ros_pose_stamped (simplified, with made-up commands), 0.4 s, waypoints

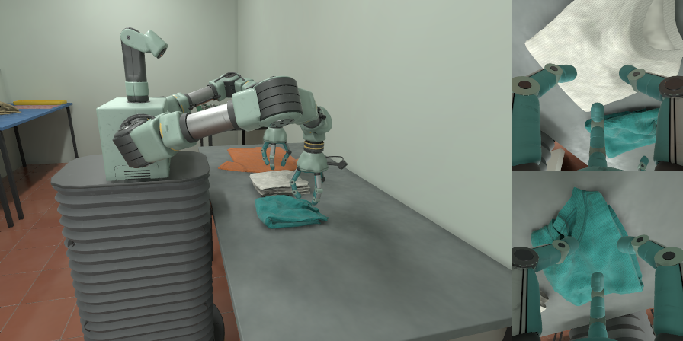R 533 -183 85, 0 0 -100, -86 -52 0, 51, tips 0 -34 147, 29 17 147, -29 17 146. L 503 109 104, 0 0 -100, 100 6 0, 55, tips 0 36 147, 31 -17 147, -31 -18 147. Base. Camera 150 -1009 473, 23 92 -32, 97 -23 2
right_pose: {position: {x: 0.5325, y: -0.1834, z: 0.0850}, orientation: {x: 0.871, y: -0.491, z: -0.001, w: 0.000}}
right_gripper: {position: 0.0513}
right_thumb: {thumb_x: 0.0000, thumb_y: -0.0335, thumb_z: 0.1467}
right_index: {index_x: 0.0294, index_y: 0.0170, index_z: 0.1465}
right_middle: {middle_x: -0.0291, middle_y: 0.0167, middle_z: 0.1463}
left_pose: {position: {x: 0.5027, y: 0.1089, z: 0.1044}, orientation: {x: -0.686, y: -0.728, z: 0.000, w: 0.001}}
left_gripper: {position: 0.0555}
left_thumb: {thumb_x: 0.0000, thumb_y: 0.0363, thumb_z: 0.1468}
left_index: {index_x: 0.0309, index_y: -0.0174, index_z: 0.1467}
left_middle: {middle_x: -0.0306, middle_y: -0.0179, middle_z: 0.1466}
base: {forward: 0.0000, left: 0.0000, turn_left: 0.000}

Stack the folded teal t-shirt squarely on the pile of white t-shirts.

right_pose: {position: {x: 0.5299, y: -0.1787, z: 0.0352}, orientation: {x: 0.871, y: -0.491, z: -0.001, w: 0.001}}
right_gripper: {position: 0.0517}
right_thumb: {thumb_x: 0.0000, thumb_y: -0.0338, thumb_z: 0.1468}
right_index: {index_x: 0.0304, index_y: 0.0180, index_z: 0.1465}
right_middle: {middle_x: -0.0294, middle_y: 0.0169, middle_z: 0.1464}
left_pose: {position: {x: 0.5026, y: 0.1089, z: 0.1046}, orientation: {x: -0.686, y: -0.728, z: 0.001, w: 0.000}}
left_gripper: {position: 0.0559}
left_thumb: {thumb_x: 0.0000, thumb_y: 0.0355, thumb_z: 0.1462}
left_index: {index_x: 0.0313, index_y: -0.0174, index_z: 0.1468}
left_middle: {middle_x: -0.0308, middle_y: -0.0182, middle_z: 0.1467}
base: {forward: 0.0000, left: -0.0003, turn_left: 0.000}
